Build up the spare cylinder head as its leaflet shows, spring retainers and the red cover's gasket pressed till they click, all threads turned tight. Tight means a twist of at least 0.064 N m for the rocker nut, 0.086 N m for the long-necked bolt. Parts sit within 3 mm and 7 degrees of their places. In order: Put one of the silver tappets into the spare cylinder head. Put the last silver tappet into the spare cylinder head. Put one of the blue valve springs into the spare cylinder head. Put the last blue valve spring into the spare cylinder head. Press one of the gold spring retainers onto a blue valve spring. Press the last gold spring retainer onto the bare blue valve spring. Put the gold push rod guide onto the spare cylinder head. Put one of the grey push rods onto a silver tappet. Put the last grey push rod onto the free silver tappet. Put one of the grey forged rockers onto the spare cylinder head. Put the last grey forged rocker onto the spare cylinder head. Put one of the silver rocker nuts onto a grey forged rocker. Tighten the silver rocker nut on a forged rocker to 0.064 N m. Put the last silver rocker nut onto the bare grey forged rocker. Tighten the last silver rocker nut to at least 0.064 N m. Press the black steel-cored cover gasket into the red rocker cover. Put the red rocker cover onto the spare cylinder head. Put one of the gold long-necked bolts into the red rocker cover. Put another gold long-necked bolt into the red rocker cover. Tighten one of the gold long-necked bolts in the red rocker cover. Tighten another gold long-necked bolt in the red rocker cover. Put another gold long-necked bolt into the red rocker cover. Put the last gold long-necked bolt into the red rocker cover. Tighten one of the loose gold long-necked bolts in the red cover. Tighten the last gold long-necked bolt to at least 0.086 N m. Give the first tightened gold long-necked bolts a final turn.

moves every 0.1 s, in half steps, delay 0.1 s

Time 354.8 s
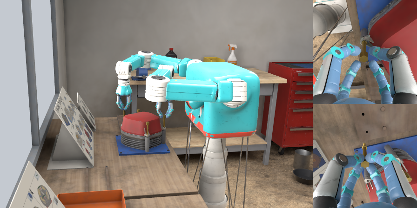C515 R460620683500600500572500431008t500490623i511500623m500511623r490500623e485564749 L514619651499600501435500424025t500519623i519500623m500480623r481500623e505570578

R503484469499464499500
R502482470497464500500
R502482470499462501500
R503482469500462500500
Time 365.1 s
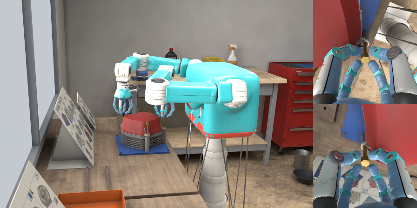C515 R461618657499600498502498400022t500482623i517500623m500518623r482500623e480565727 L514619651500600501507499600023t500518623i518500623m500482623r482500623e505573579

R501498501500390500500 L503498500500392500500
R501498501500390500500e500502500 L503498500500392500500
R503498500499392501500 L503498500500392500500
R503496500499392501500 L501498501503390500500
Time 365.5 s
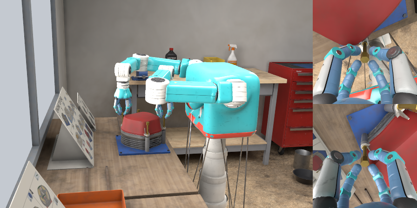C515 R462618657499600498575499434022t500482623i517500623m500518623r482500623e480566727 L514619650499600500432499573023t500518623i518500623m500482623r482500623e505572579

R501498501501392501500 L501498501503390500500
R500498500501392501500 L501496499500392500500
R501496499499392501500e499502501 L501496499500392500500
R503496500499392501500 L501498501500392500500
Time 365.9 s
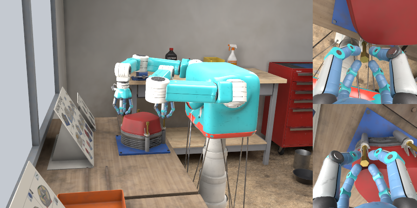C515 R461618657499600499600501509022t500482623i517500623m500518623r482500623e480568727 L514619650499600501400499499023t500518623i518500623m500482623r482500623e505570578

R503498500500392503500 L501498501500392500500
R503498500501390501500 L503498500501392499500e500504500
R503496500500408500500 L503498500501408499500
R503496500500450500500 L503498500500450500500
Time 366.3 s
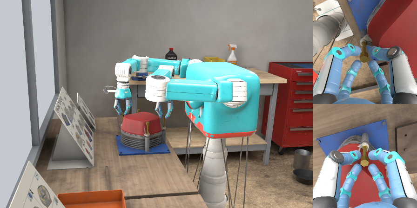C515 R462618657499600499562502579022t500482623i517500623m500518623r482500623e480569727 L514619650499600501431500427023t500518623i518500623m500482623r482500623e505570578

R501498501
hold
L501498501500500500500
Rt500506500i494500500m500495500r505500500 Lt500495500i494500500m500506500r504500500
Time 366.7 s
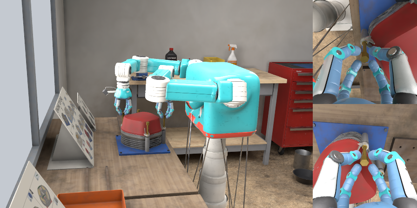C515 R461618657499600499551502586022t500482623i517500623m500518623r482500623e480569727 L514619651499600501442500419023t500518623i518500623m500482623r482500623e505570579

R503496500500504500500 L501496501500504500500
R503496500500506500500t500506500i494500500m500495500r505500500 L501496499500508500500t500495500i494500499m500506499r505500500
R503498500500508500500t500501500i494500500m500494500r506500500 L501498499500508500500t500495500i494500499m500506499r505500500
R501498501500508500500t500500499m500495500r505500500 L503498500500506500500t500495500i499500499m500504500r505500500
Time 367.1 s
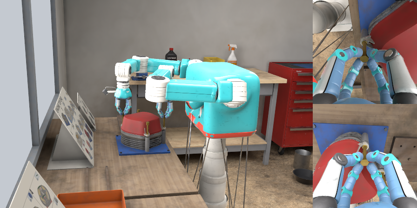C515 R462618657499600499554502584012t500487624i512500624m500513624r487500624e480569727 L514619650499600501438500421012t500512623i513500624m500487623r487500623e505570578

R501498501500506500500t500503498i496500498m500498499r502500499 L501498501500506500500t500495500m500501500r505500500
R500498500500518500500t500509496i490500494m500492495r509500495e500492500 L501498501500520500500t500497498i493500497m500506497r505500497
R500498500500552500500t500513494i483500490m500486491r515500491 L503498500500552500500t500493496i486500494m500512493r510500494
R501496501500582500500t500514493i481500488m500482489r519500489 L503498500499580501500t500492494i484500492m500515491r512500492
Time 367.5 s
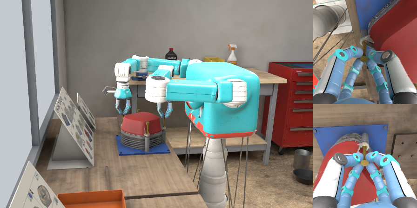C515 R461618657499600499570502571010t500488623i511500624m500511623r489500623e480568727 L514619651500600501424500435009t500511623i513500623m500488623r488500623e505571578

R501496501500598500500r518500489 L501498501499596501500i486500493m500514492r512500493
R503496500500604500500 L501496501499606501500
R503496500500608500500e501492501 L503496500500608500500t500492496
R503496500500610500500r518500489 L503496500500608500500t500491496i485500492m500515492r513500493
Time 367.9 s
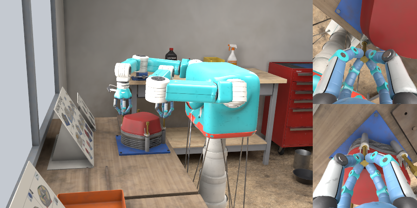C515 R462619657499600498600501502009t500489623i510500623m500511623r489500623e480567727 L514619651499600501400499507009t500511623i512500623m500489623r489500623e505571579

R501496501500608500500 L503496500500610500500i486500492m500514492r512500493
R501496501499608499500 L503496500499610501500t500491495i485500492m500515492r513500493
R501496501499610499500e501492504 L503496500500608500500t500490493i483500490m500517490r515500491
R501496501500610500500 L503496500500608500500t500490494i484500491m500516491r514500492
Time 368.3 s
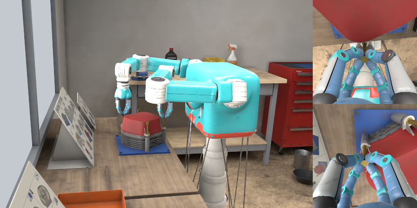C515 R462619657499600498569499428009t500489623i510500623m500511623r489500623e480566728 L514619651499600500437499578008t500510623i512500623m500489623r489500623e505572579

R501496501501608499500 L501496499500610500500t500492495i486500492m500514492r512500493
R501496501501608499500 L501496499499610501500t500490495i484500492m500516491r514500492
R501496501500610500500e501490501 L501496499499608501500t500489494i483500490m500517490r516500491
R501496501500610500500 L501496499500608500500t500488493i482500489m500518489r517500490
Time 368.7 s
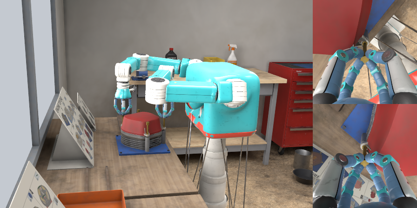C515 R462619657499600498494498400009t500489623i510500623m500511623r489500623e480565727 L514619650499600500515500599008t500511623i512500623m500489623r489500623e505572579

R501496501499608499500 L500496500500608500500
R501496501499608499500 L500496500500608500500
R503496503501608499500e501488499 L500496500499608501500
R503496503501608499500 L500496500499608501500
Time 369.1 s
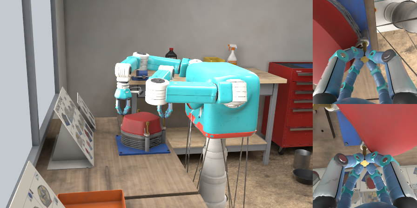C515 R462619656499600498423498436009t500489623i510500623m500511623r489500623e480563727 L514620650499600501582500557008t500510623i512500623m500489623r489500623e505573579

R501496501500610500500 L500496500499610501500
R503496503500610500500 L500496500499610501500
R503496503500608500500e501488499 L500496500500608500500
R503496503499608499500 L500496500500608500500
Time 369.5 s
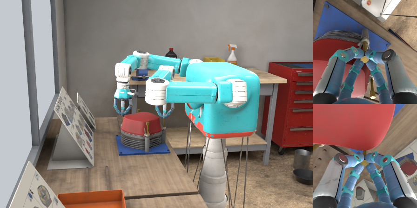C515 R461619656499600499401499513009t500489623i510500623m500511623r489500623e481562727 L514620650499600501598501478008t500510623i512500623m500489623r489500623e505573579

R503496503499610499500 L500496500499608501500
R501496501501608499500 L500496500499608501500
R503496500501608499500e502486493 L501496501499610501500
R503496500500608500500 L501496501499610501500
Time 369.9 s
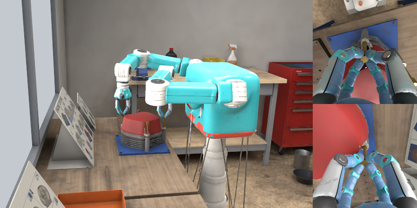C515 R461619656499600499442501582009t500489623i510500623m500511623r489500623e481560727 L514620650499600501550501413008t500510622i512500623m500489623r489500622e505574579

R503496503500610500500 L501496501499608501500
R503496503500592500500 L501496501499590501500e500516503
R501496501500550500500 L501496501500550500500t500490494i484500491m501516490r515500491
Lt500492496i487500494m501513493r511500494
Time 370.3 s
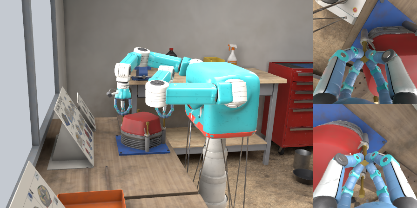C515 R461619657499600498501502600009t500489623i510500623m500511623r489500623e481558727 L514620650499600501490501400008t500510622i512500623m500489623r489500622e505576579

Lm501513493
Li487500493m501513493
Rt500508496i488500494m500489494r511500494 Lt500495497i492500496m500508496r507500496
R503496500500496500500t500501499i498500499m500498499r502500499 L501496501499496501500t500499499i498500499m500501499r501500499
R503496500500478500500t500499500i501500500m500501500r499500500 L501496501500480500500t500501500i501500500m500499500r499500500
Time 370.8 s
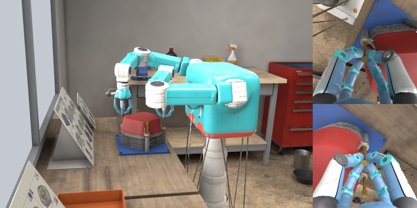C515 R461619656499600498501502600010t500488624i511500624m500511623r488500623e481558727 L514620650499600501491501400010t500511623i513500624m500488623r488500623e505576579

R503498500500442500500t500498500i502500500m500502500r498500500 L501496501500442500500t500502500i502500500m500498500r498500500
R503498500500410500500t500497500i503500500m500503500r497500500e500504503 L501498501501410501500t500503500i503500500m500497500r497500500
R503498500499396501500t500495500i506500500m500505500r495500500 L503498500501396501500t500504500i504500500m500495500r496500500
R503496500499392501500i506500499 L504498499501392499500t500505500i503500500
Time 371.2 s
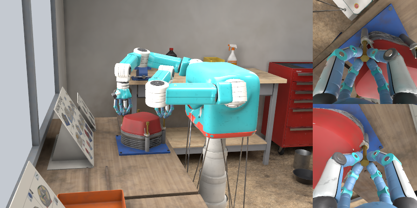C515 R461619657499600498445501583016t500485623i515500624m500515623r485500623e481559727 L514619651499600501548501412017t500515623i516500624m500485623r485500623e505575579

R503496500501392501500t500497500i504500499 L503498500501392499500t500503500
R503498500501392501500t500497500i501500499 L501498501501392499500r498500500
R503498500500392500500e499508499 L501496499500392500500
R501498501500392500500 L501496499500392500500
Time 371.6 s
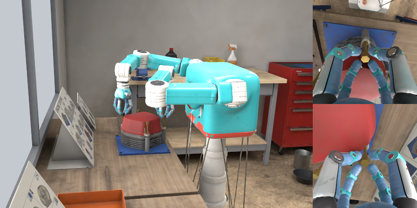C515 R462619656499600498401500516021t500482623i518500623m500517623r482500624e480562727 L514619650499600501597501475023t500518623i518500624m500482623r483500623e505575579

R501498501499392501500t500498501 L501498501500392500500
R501498499499390501500t500500501e499506499 L501498501503390500500
R500498500501390501500t500501500 L503498500503390500500e501506501
R503496500501392501500 L503498500500392500500
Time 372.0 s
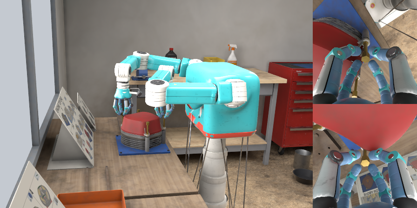C515 R461619657499600498421498438022t500481623i518500623m500517623r482500624e480563727 L514619651499600501584500554023t500518623i518500624m500482623r482500623e505575579

R503498500499392501500i500500501 L503498500500392500500
R501498501499392501500 L501496501500392500500
R501498501501392501500i501500501e500504500 L503496500501392499500
R503496500501390501500 L503498500503392500500
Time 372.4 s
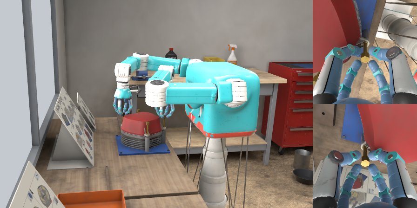C515 R462619657499600498491498400022t500482623i517500623m500517623r482500624e480565727 L514619651499600501518499598023t500518623i518500624m500482623r482500623e505575579

R501496499500392500500 L501498499501392501500
R501496499499392501500 L500498500500392500500
R501498501499392501500e500502500 L501498501501390499500
R503498500501392501500 L503498500501390499500
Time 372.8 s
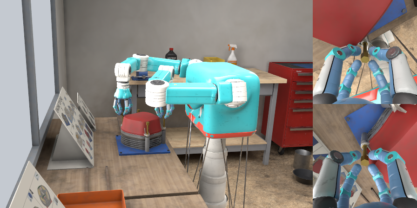C515 R461619657499600498567499426021t500482623i518500623m500517623r482500624e480566727 L514620651499600501440499580023t500518623i518500624m500482623r482500623e505575579

R503496500501392501500m500501500 L503496500500392500500
R503496500499390501500 L503496500500392500500
R501498501499390501500e499504504 L501498501500392500500
R501498501501392501500 L501498501500392500500e500506503
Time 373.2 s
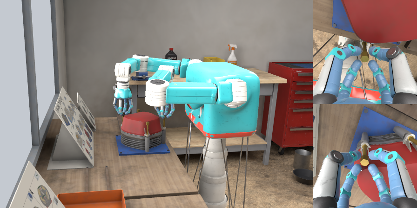C515 R462619657499600498600501499022t500482623i518500623m500518623r482500624e480567727 L514619651499600501401499511023t500518623i518500624m500482623r482500623e505574579

R501496499501392501500 L503498500500390500500
R501498499499392501500 L503498500501390499500
R501498501499392501500 L500498500503392500500
R504498501500408500500r499500500e500498503 L501498501501410501500
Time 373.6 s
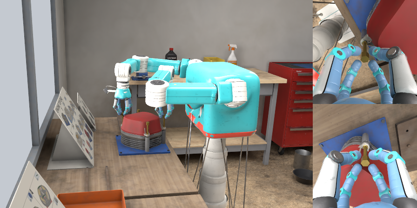C515 R461619657499600498569502572022t500482623i518500623m500518623r483500623e480569727 L514620651499600501425500434023t500518623i518500624m500482623r482500623e505575579

R503498500500450500500 L503496500500450500500
L503496500
hold
Rr498500501
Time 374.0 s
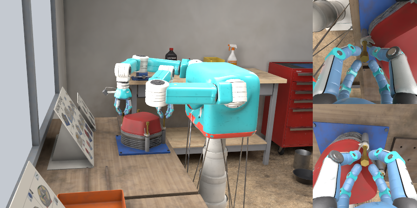C515 R461619657499600498552502586022t500482623i518500623m500518623r483500623e480568727 L514619651499600501441500419023t500518623i518500624m500482623r482500623e505575579

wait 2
R503496500500502500500t500502500i497500500m500498500r501500501 L503498500500504500500t500497500i496500500m500503500r502500501
R503496500500506500500t500505500i494500499m500496500r504500500 L503498500500506500500t500495500i494500500m500506500r504500501
R503498500500506500500i494500500m500496500r505500500 L501498501500506500500t500495500i494500499r505500500
R503498500500506500500t500505500i495500500m500495500r505500500 L500498500500506500500t500495500i493500499m500506499r506500499
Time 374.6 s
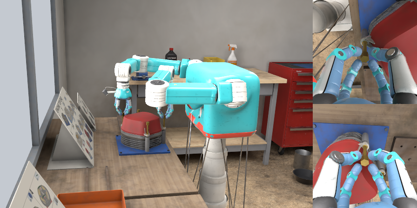C515 R462619657499600498554502584017t500485623i514500623m500516623r485500623e480568727 L514619651499600501439500421016t500515623i514500624m500486624r484500624e505575579

R503498500500508500500t500505500i499500500m500495500r505500500 L501496499500508500500t500495500i494500500m500506500r506500500
R501496499500512500500t500502500i500500499m500495500r503500500 L503496500500514500500t500500499i499500500m500501500r505500500
R501498501500540500500t500499499m500495500r500500499 L501498501499540501500t500498499i496500498m500504498r502500499
R501498501500572500500t500504498i493500497m500495498r506500497 L501498501499572501500t500493496i489500494m500511494r509500495
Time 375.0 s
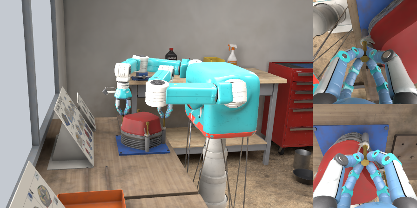C515 R462619656499600498562502578010t500488624i514500624m500512624r488500624e480568727 L514619651499600501431500428013t500513624i512500625m500487625r488500624e505575579

R501498501500594500500t500510496i486500494m500489494r513500494 L503498500499594501500t500488494i483500490m500517490r514500491
R500498500500604500500t500512494i486500493m500488492r515500492 L501498499500604500500t500488494i481500489m500517490r515500491
R500496503501608499500t500511495e500494500 L501498499500608500500i482500490r515500491
R500496503501610499500t500511494i486500492m500486491r516500491 L503496500499608501500t500490495i485500491m500514492r513500492
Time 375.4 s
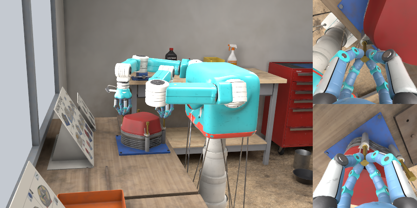C515 R462619657499600498598501518008t500489623i511500623m500511623r489500623e480568727 L514620650499600501400500491009t500511623i511500624m500489623r489500623e505575579

R500496503500610500500t500512493i484500491m500485490r517500490 L503496500499608501500t500489494i483500490m500516491r515500491
R501496504500608500500t500513492i483500490m500483489r519500489e500494500 L503498500499610501500t500488494i481500489m500518490r517500490
R503496503501608499500 L501498499500610500500t500487493i480500488m500518489r518500489
R503496503501610499500t500513493 L501496499500608500500
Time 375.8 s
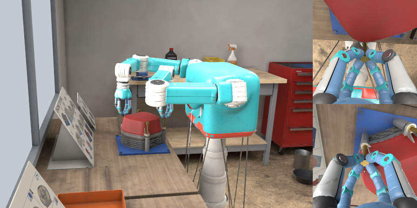C515 R462619657499600498580500440008t500489623i511500623m500511623r489500623e480567727 L514620650499600501426499567009t500511623i511500624m500489623r489500623e505575579

R504496504500610500500e501490504 L503496500499608501500
R504496504500608500500 L503496500499610501500
R504496504500608497500 L501496499499610501500e500508500
R504496504500608497500 L501498499499608501500
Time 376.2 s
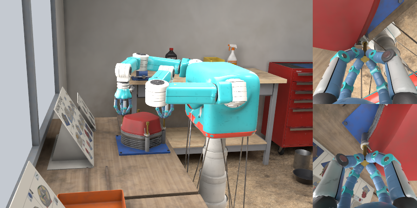C515 R462619657498600498511498401008t500489623i511500623m500511623r489500623e480565728 L514620650499600501499499600009t500511623i511500624m500489623r489500623e505575579

R506496503501610499500e501490501 L501496499499608501500
R506496503501610499500 L501496499497608500500
R506496503501608499500 L501498499497608500500
R506496503500608500500e501490501 L501496499499608501500
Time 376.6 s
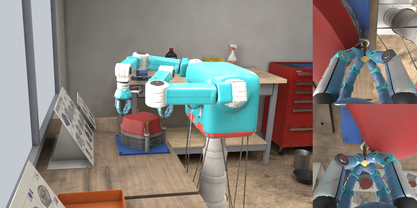C515 R462619657499600498434498425008t500490623i511500623m500511623r489500623e480564727 L514620650499600501572500569009t500511623i511500624m500489623r489500623e505575579

R504496501499608499500 L501496499500608500500
R504496501499608499500 L500498500499608501500
R506496500501608499500 L500498500499610501500
R506496500501608499500e503484500 L500496500499610501500
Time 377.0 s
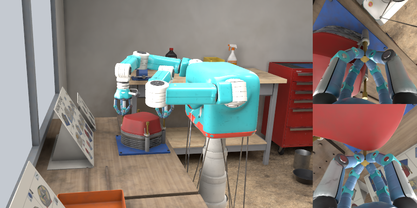C515 R462619657499600498400499497008t500489623i511500623m500511623r489500623e480563727 L514620650499600501600501494009t500511623i511500624m500489623r489500623e505575579

R504496501499610499500 L500496500499608501500
R504496501500610500500 L500498500499608501500
R503496500500608500500 L500498500499610501500
R503496500500604500500 L500496500499604501500e500506503
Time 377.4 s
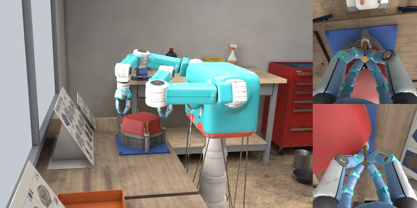C515 R462619657499600499430500571008t500489623i511500623m500511623r489500623e481560727 L514620650499600501563501422009t500511623i511500624m500489623r489500623e505575579

R503496500499584499500 L500498500499584501500
R503496500500562500500 L500498500500562500500
R503496500500552500500e501488496 L500496500500552500500
R503496500500550500500 L500496500499548501500e501540504
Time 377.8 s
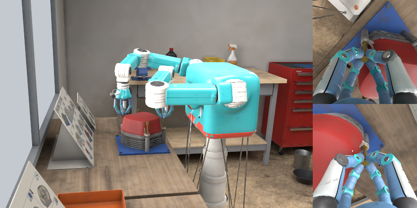C515 R462619656499600499481501598008t500489623i511500623m500511623r489500623e481559727 L514620650500600501509501400009t500511623i511500624m500489623r489500623e505576579

R503496500500534500500 L500494497500530503500e505570511
R503496500500514500500 L499494496501510501500
L499496499500502500500
hold
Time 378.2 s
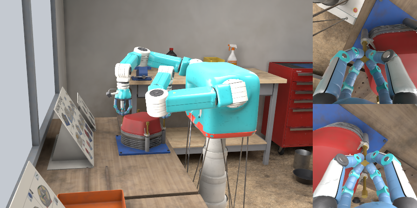C515 R462619656499600498502502600008t500489623i511500623m500511623r489500623e481558726 L514620650499600501490501401009t500511623i511500624m500489623r490500623e505585580

L501498499500500500500
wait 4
L503498500500500500500
hold
hold
hold
R503496500500498500500t500508496i489500494m499489494r511500494 L501496501499498501500t500493496i487501493m501511494r511501494
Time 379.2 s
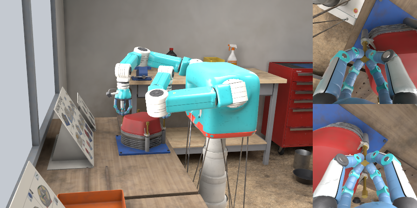C515 R462619656499600498502502600008t500489623i511500623m500511623r489500623e481558726 L514620650500600501489501401009t500511623i511500624m500489623r489500623e505585580

R503496500500488500500t500501499i498500499m500498499r502500499 L501496501499488501500t500499499i498500499m500502499r502500499e497476497
R503496500500454500500t500499500i501500500m500501500r499500500 L501498501499454501500t500501500i501500500m500499500r499500500e495444489
R503496500500418500500t500498500i502500500m500502500r498500500 L501498499501418501500t500502500i502500500m500498500r498500500
R503498500500398500500t500497500i503500500m500503500r497500500 L501498499501398501500t500503500i503500500m500497500r496500500e499482493
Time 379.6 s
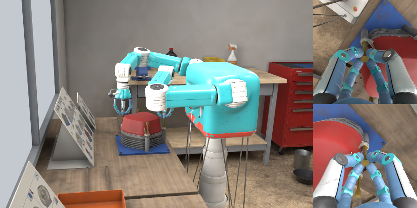C515 R462619657499600498469501595012t500487624i514500623m500513623r487500623e481559727 L514620650499600501523501403014t500513624i513500624m500487624r488500623e505578579

R501498501501392501500t500494500i504500500m500505500r495500500 L503498500501394499500t500505499i506500499m500495499r494500499
R501498501501392501500t500494500i504500500m500505500e499506499 L503496500501392499500t500504500i506500499r495500500
R503496500500392500500i502500500m500503500 L503496500501392499500i504500499
R503498500500392500500t500495500 L503498500500392500500i501500500
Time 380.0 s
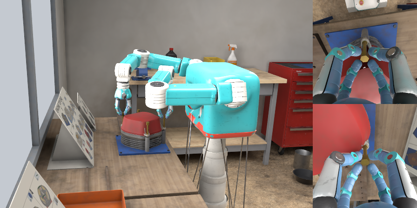C515 R462619657499600499409500542020t500484622i518500623m500517623r483500623e481561727 L514620650499600501586501449022t500518623i518500623m500482623r483500623e505576579

R503500500499390501500 L501498501500390500500
R501500501499390501500t500496501e499506499 L501498501501390501500
R501498501501392501500 L503498500501392501500
R500496500501392501500t500501501 L503496500501392499500
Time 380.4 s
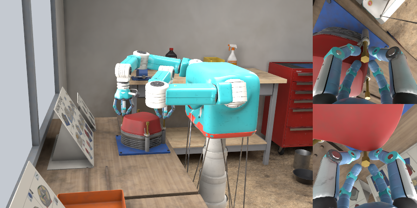C515 R462619657499600498408498462024t500479623i517500623m500517623r483500624e480563727 L514620650499600501596501529023t500518623i518500623m500482623r482500623e505576579

R503498500500392500500t500502500i501500500 L503496500501392499500e500506497
R503498500500392500500t500503500 L501498501500392500500
R503496500500390500500e500500500 L501498501500392500500
R501498501500392500500t500501500i503500501 L503498500501392501500
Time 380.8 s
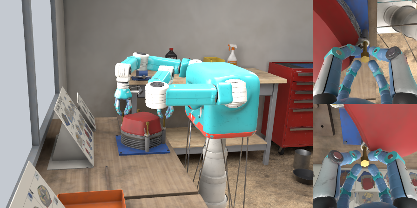C515 R462619657500600499465498406022t500482623i516500622m500517623r483500624e480564727 L514620650499600500544500590023t500518623i518500623m500482623r482500623e505576579

R501498501500392503500 L503498500501392501500
R503498500500392503500i501500501 L501498499501390499500
R501496499500392500500 L500496500501390499500e500482500
R501496499500392500500i499500500 L501498501500392500500
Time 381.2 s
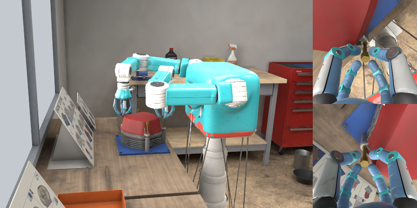C515 R462619657499600499545499411021t500482623i519500624m500517623r483500624e480566727 L514620650500600501463499593023t500518623i518500623m500482623r482500623e505575579

R503498500500392500500e500502500 L503498500500392500500e500484500
R503498500499390501500m500502501 L503498500500392500500
R501498501500390503500 L501496499500392500500
R501498501501392501500m500503501 L501496501500392500500
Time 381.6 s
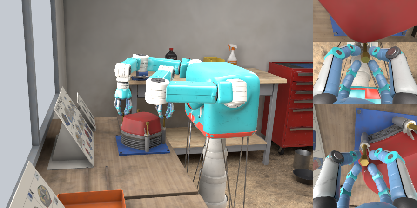C515 R462619657499600498596501472021t500482623i518500623m500517623r483500624e480567727 L514620650499600501407499537023t500518623i518500623m500482623r482500623e505572579

R503498500500392500500e499502499 L501498501501392501500
R503496500499392501500 L503498500501390501500
R501496501499392501500m500499500 L503498500501390499500
R501498501501392501500m500499500 L503498500501392499500
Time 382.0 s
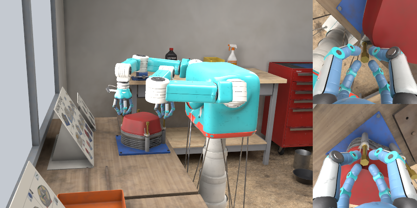C515 R462619657499600498586502551023t500482623i518500623m500519623r483500623e480568727 L514620650499600501410500457023t500518623i518500623m500482623r482500623e505571578

R503498500501398501500r498500500e500500500 L501498499500400500500
R504498499500436500500 L501496499500438500500
R503498500500478500500 L501496501500478500500
Rr497500501
